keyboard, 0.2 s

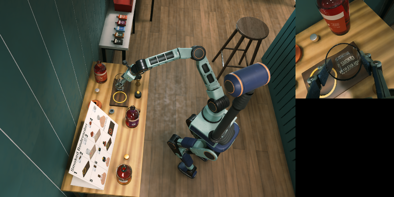R -86 1395 1045, -49 85 20, 38 -1 93, 77. Base. Camera 2330, 6 84 54, 100 -7 0

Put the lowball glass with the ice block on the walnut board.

> f1 z30
